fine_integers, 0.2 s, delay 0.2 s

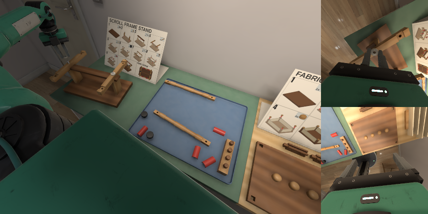R 462 -319 388, 0 0 -100, 0 -100 0, 110. L 366 880 194, -1 -1 -100, 89 -46 0, 22. Base. Head 37 53. Camera 113 46 652, 48 36 -80, 60 -80 0
46192,-31852,38776,31406,-2,-33,11000,36594,88028,19399,26846,16225,-163,2188,0,0,0,6389,9215

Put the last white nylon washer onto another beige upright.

46171,-31870,38776,31416,-1,-17,11000,36659,87789,19461,26846,16226,-161,0,2,0,-2,6363,9209
